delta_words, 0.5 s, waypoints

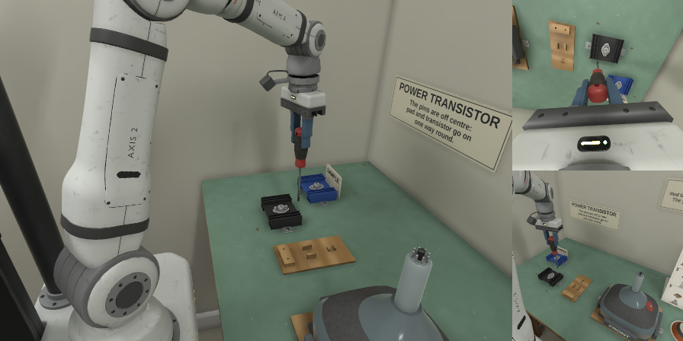R 102 297 709, 1 100 -1, -46 2 89, 31. Camera 1285, -1 47 88, 100 1 0

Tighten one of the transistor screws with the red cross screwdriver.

R left 38 down 6 away 13 ccw 13 tipleft 1 close 9
